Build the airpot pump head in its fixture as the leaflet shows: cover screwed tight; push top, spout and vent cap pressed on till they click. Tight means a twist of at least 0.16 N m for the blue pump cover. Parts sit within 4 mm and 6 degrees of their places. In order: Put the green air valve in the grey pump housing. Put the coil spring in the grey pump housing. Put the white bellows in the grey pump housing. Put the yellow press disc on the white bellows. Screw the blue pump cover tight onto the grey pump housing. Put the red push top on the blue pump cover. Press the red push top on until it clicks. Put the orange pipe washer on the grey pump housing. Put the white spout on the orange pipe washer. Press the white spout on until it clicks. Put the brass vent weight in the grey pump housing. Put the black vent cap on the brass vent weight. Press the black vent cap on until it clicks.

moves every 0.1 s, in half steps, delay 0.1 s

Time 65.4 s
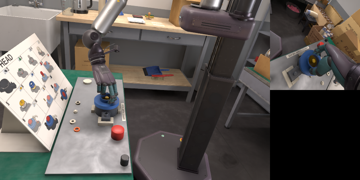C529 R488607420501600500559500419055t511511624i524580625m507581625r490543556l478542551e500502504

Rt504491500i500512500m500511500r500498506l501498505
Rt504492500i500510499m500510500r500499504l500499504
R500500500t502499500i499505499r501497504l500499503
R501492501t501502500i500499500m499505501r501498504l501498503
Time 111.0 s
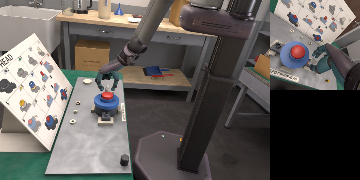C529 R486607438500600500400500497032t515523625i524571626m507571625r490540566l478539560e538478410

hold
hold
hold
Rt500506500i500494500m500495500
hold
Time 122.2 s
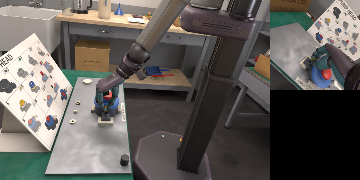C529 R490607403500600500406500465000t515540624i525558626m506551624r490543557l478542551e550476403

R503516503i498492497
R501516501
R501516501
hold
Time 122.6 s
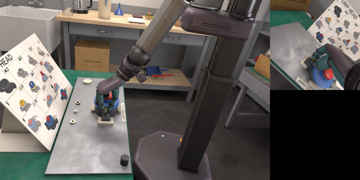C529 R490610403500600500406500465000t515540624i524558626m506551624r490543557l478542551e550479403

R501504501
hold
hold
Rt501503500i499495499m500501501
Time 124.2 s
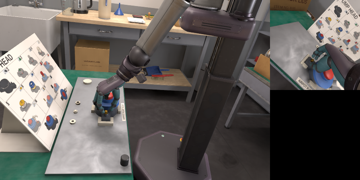C529 R490609403500600500406499465019t515530624i524564625m506564625r490540566l479539558e550478403

R501496501
Rl500500501
hold
R504498498t500494500i500506500m500507500
R510496480500498500500t500490500i500510500m500511500e522502490
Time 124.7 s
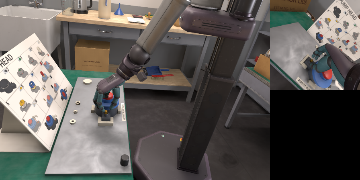C529 R490608403500600500406500465020t515529624i524564625m506564625r490540566l479539560e550478403

R519494458500496500500i500509500
R532492426500490500500
R543490402500488500500t500498500
R551490381500486500500
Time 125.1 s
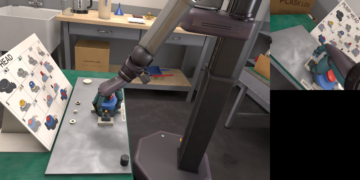C529 R493608396500600500407500462039t515520624i524574625m506575625r490540566l479539560e555477402

R552490374500484500500
R555492371500484500500
R553496373500484500500
R552500377500484500500
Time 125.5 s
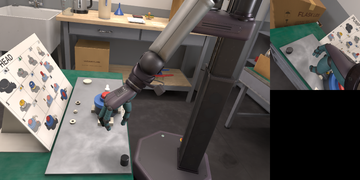C529 R501606375500600500411500455040t515520624i524574625m506575625r490540566l479539560e566478398

R548506384500486500500
R540512409499488499500
R529518435497492500500
R515514465
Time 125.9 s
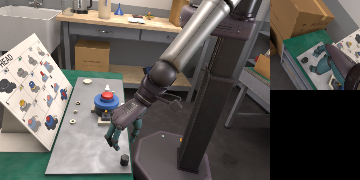C529 R509608357500600500415500448040t515520624i524574625m506575625r490540566l479539560e574482396

hold
hold
R501500501500500500500
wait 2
R500512503
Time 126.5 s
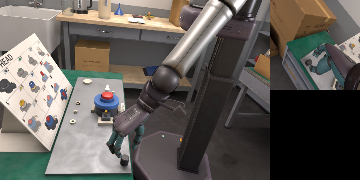C529 R511609354500600499415500447040t515520624i524574625m506575625r490540566l479539560e576485396

R499526504500498500500
R499538504
R500542503
R501538501
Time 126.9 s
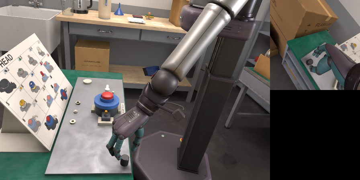C529 R510613354500600500416500446040t515520624i524574625m506575625r490540566l479539560e576488396

R501532501501500501500
R501520501
hold
hold
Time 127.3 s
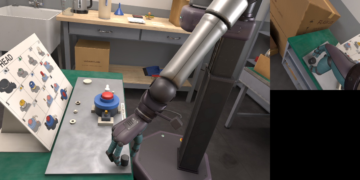C529 R510619354500600500416500446040t515520624i524574625m506575625r490540566l479539560e576494396

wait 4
R499498501
hold
hold
Rt500505500i500495500m500495500
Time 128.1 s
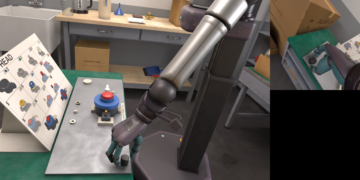C529 R510619354500600500416500446040t515520624i524574625m506575625r490540566l479539560e576495396

hold
Rt500505500i500495500
Rt500504500i500495500m500495500
Rt500503500i500495500
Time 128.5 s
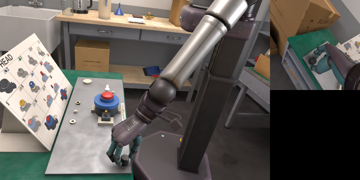C529 R510619354500600500416500446030t515525624i524569625m506570625r490540566l479539560e576495396

R500500503t500503500i500495500m500495500
Rt500504500i500495500m500495500
Rt500504500i500494500m500495500
Rt500499500i500499500m500495500
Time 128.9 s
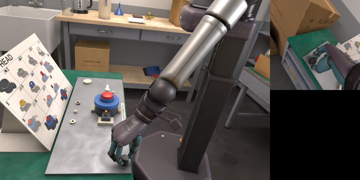C529 R510619354500600500416500446021t515527624i524564626m506564625r490540566l479539560e576495396

Rt500503499i500497499m500499499
Rt501509498i499495498m500498499r500500499l500501499
Rt501515496i499493498m500496498r500500497l501500497
R499490507t502516496i499492498m500495498l501501497
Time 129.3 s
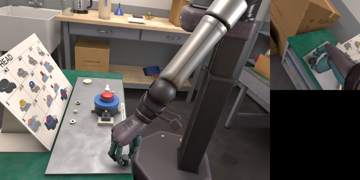C529 R510619354500600500416500446019t515528624i524562626m506562625r490540566l478539559e576495396

R494474519m500494498r500500497
R482458543499502499500i498491497r500500497l501500497
R471446574499506499500l500500498
R460446604t501514496r500500497l500500498
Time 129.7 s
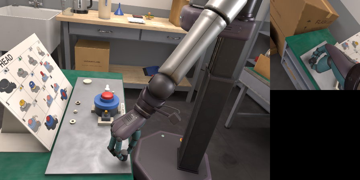C529 R509615358500600500415500447018t515529624i524562626m507562625r490540562l479539555e575491396

R452448621500508500500r500501497l500500498e437428519
R448454631500508500500e429434525
R448460634500508500500r500501497l500501498e425444529
R447466636501508499500e422454532
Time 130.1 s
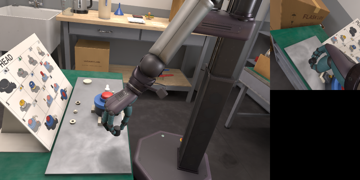C529 R500607377500600500413500450018t515529624i524562626m507562625r490541559l479540553e565479398

R447472633501508499500e418464536
R453484617500508500500r500501499l500501499e427478533
R465498592500506500500e442498525
R479506559500504500500e461506516
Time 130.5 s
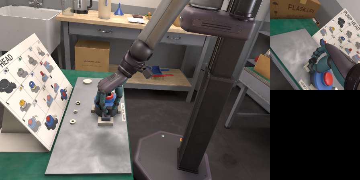C529 R492603398500600500411500454018t515529624i524562626m507562625r490542557l478541551e552472404

R490508532r499501499
hold
hold
hold
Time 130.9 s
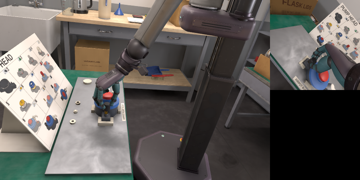C529 R489604403500600500411500455018t515529624i524562626m507562625r490542556l478541551e547472406

R501508501500500503500
R501516501499500504500
R503524503
R503528503
R501528501
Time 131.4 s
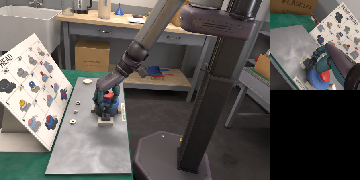C529 R490607403499600500411499455018t515529624i524562626m507562625r489543556l478541551e548475405

R501526501
R501516501
hold
hold
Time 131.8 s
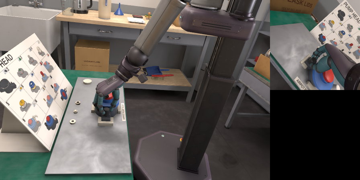C529 R489611403499600500411499455018t515529624i524562626m507562625r489543556l478541551e547480404

hold
Rt501511497i499494498m500495498
Rt500504499i500498499m500498499
Rt500499500i500501500m500501500
Rt500497500i500503500m500503500
Rt500495500i500505500m500505500
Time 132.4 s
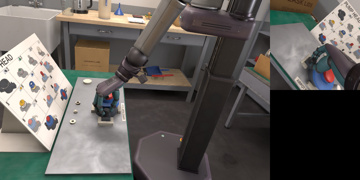C529 R490611403498600500411499455020t515528624i525563626m507563625r489543556l478541551e547480404

Rt500492500i499510500m500510500r500500503l500499501
Rt500495500i499507500m500507500r500499504l501498505
Rt500498500r500498507l500499504
Rr500499504l500499503
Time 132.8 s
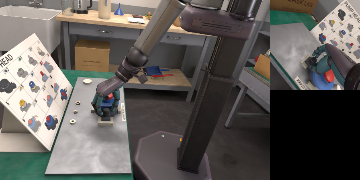C529 R490611403499600500411499455036t515521624i524572626m507572625r490542558l478540553e547480404

R501488501r500501503l500500502
R501478501r500500502
R501470501r500500502l501500502
R500468500500500497500r500500502
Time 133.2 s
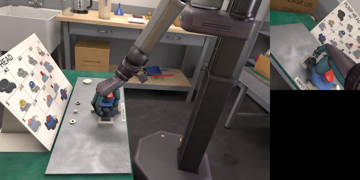C529 R490610403498600500411499455036t515521624i523573626m507572625r490541563l478540557e547479404

R490476496r500500502l501500502
R480484490
R472496486r500499501
R470500486
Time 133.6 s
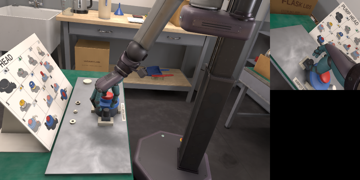C529 R488606402500600500411500455036t515521624i523573626m507572625r490541566l479539559e546474406

R477506490
R488512495
R497518500
R501522501
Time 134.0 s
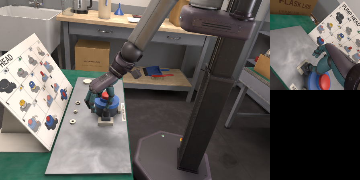C529 R484607400500600500411500455036t515521624i523573626m507572625r490540566l479540559e543475407

R503528503
R502532504
Rt500502501
R503528506
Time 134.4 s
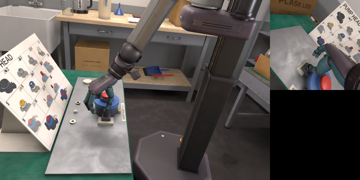C529 R484608400500600500411500455038t515519624i523573626m507572625r490540566l479540559e542476408

R506516505t501504501
R506504505
R506496505t501504501
R506488505t501504501e521496489
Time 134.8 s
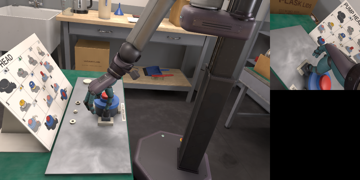C529 R484608400502600500411502455037t515520624i523573626m507572625r490540566l479540559e541475408

R513486509t501503500e526498486
R523488513t500501500e530494484
R533492517t500498499e526500486
R535500518
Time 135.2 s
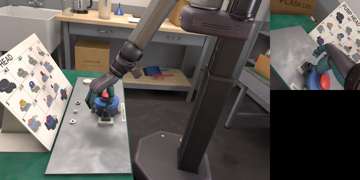C529 R485606401500600500411500455034t515524625i523573626m507572625r490540566l479540559e544475407

R526516513
R516528509
R506532503
R503526503
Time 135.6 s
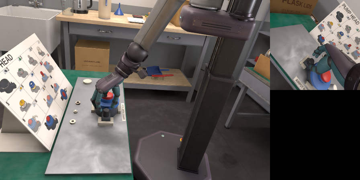C529 R489608403500600500410500455036t515522624i523573626m507572625r490540566l479540559e547476405

R501516501
hold
hold
hold
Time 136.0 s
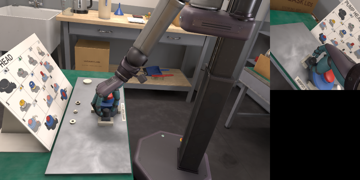C529 R490612403500600500411500455036t515522624i523573626m507572625r490540566l479540559e546480405

Rt500504500i500494500m500495500
hold
Rt500504500i500494500m500495500
Rt500504500i500494500m500495500
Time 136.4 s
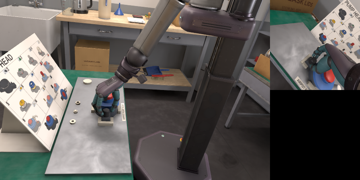C529 R490612403500600500411500455028t515525624i523568626m507568625r490540566l479540559e546480405

Ri500494500m500495500
Rt500503500i500496500m500495500
Rt500504500i500499499m500495500
Rt500502499i500496499m500499499
Rt500506498i499494498m499497498r500500498l500500499
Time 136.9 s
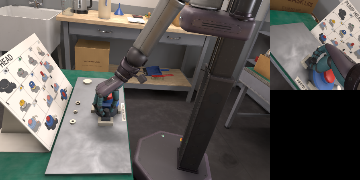C529 R489612403500600500411500455020t515528624i524563626m507563626r490540566l479540559e546480405

Rt500507498r500500497l500500497
hold
R503494503r500500497l501501498
R503490503t501507499i499494499r500500497l501501498
R501490501m500496499l501501498
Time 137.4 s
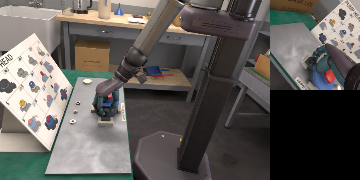C529 R490611403500600500411500455019t515529624i524563626m506563625r490540562l479540556e546480405

R501492501t501508498r500500497l500500498
Ri499494498l500500498
Rt501509498r500501497l500500498
Ri499494498l500501498
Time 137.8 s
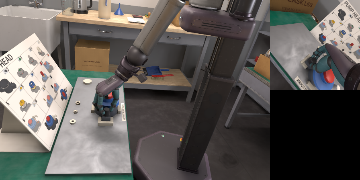C529 R490611403500600500411500455019t515528624i524562626m506562625r490540559l478541553e546479405

Rt501510497i499493498m500496498r500501498
R501500501r500501498l500501499
R501504501
Rt501509498i499494498r500501499
Rt501507499i499495499m500497499r500501499
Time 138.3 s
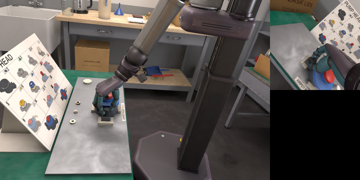C529 R489611403500600500411500455019t515529624i524562626m506562625r490542556l478542551e546479405

R503500503
Rr500501500
Ri499494498m500497499
hold
Rt500505499i499495499m500498499
Rt500502500i500499500m500499500
Rt500499500i500501500m500501500
R501498501t500497500i500503500m500503500
Rt500495500i500505500m500505500
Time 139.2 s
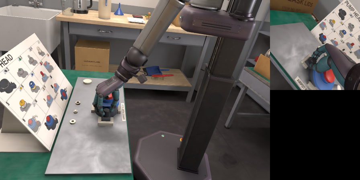C529 R490611403500600500411500455021t515528625i524564626m506564626r490543556l478542551e546480405

Rt500492500i499510499m500509500r500498503l501498502
Rt500495500i500507499m500507500r500499503l500499502
Rt500498500m500504500r500498506l500498505
Ri501500500r500500504l500500504
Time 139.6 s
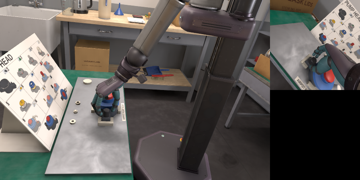C529 R490611403500600500411500455037t515521624i524573625m506572626r490542559l478541553e546480405

Ri500499500r500499503l500499502
Rr500500502l500500502
R501490501r500500502
R501480501r500500502
R501474501r500500502l501500502
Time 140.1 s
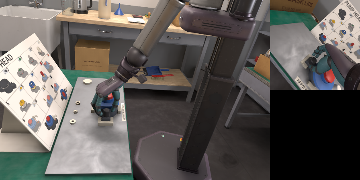C529 R490611403500600500411500455036t515521625i524573625m506573626r490541564l478540557e546480405

R503476503
R503484503
Rr500499501
Rl500499500
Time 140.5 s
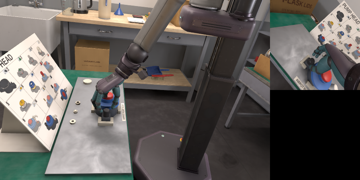C529 R490608403500600500410500455036t515521625i524573625m506573626r490541565l479540559e546476405

hold
R501498501
hold
R501486501t500488500i500511500m500511500
R501464501t500478500i500522500m500522500
R506444505494504497500
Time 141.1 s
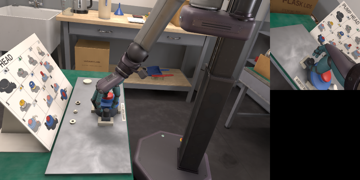C529 R490607403500600500411500455041t515519625i524575625m506575626r490540566l479539559e546475405

R510432512483512492500e478426534
R516432518471518487500e458424549
R520436523464522486500
R522444523461524486500
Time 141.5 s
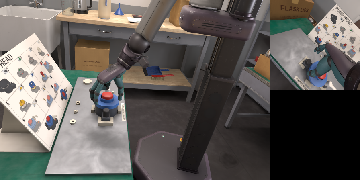C529 R491598404503600493408499460080t515500625i524594625m506594626r490540566l479539559e544465410

R524448524461524486500
R525452523460524488500
R525454523458524489500
R525458523457524491500
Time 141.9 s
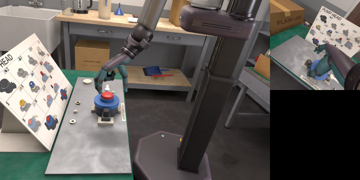C529 R494589407508595471404499473080t515499625i524594625m506594626r490540566l479539559e535456419

R525460523459524492500
R525464523457524494500
R527466521459524495500
R527472521460522496500e463522526
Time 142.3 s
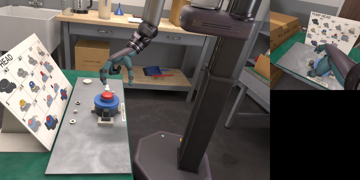C529 R498582409507585448401499486080t515499625i524594625m506594626r490540566l479539559e528454427

R522480520464520497500
R518490516474514498500
R510494509484508499500
hold
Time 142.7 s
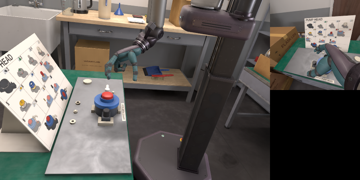C529 R501578412501573432400500498080t515499625i524594625m506595626r490540566l479539559e522458431

hold
hold
hold
hold
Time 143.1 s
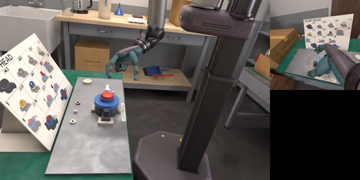C529 R502577412500571429400500500080t515499625i524594625m506594626r490540566l479539559e521459432

hold
hold
hold
hold
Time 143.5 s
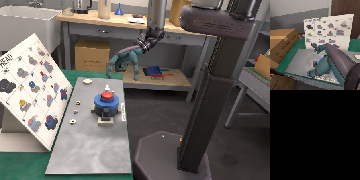C529 R502577412500571429400500500080t515499625i524594625m506594626r490540566l479539559e521459432

hold
hold
hold
hold
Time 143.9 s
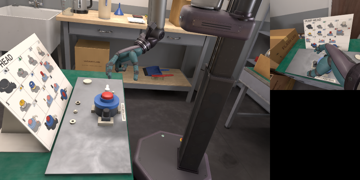C529 R502577412500571429400500499080t515499625i524594625m506594626r490540566l479539559e521459431

done
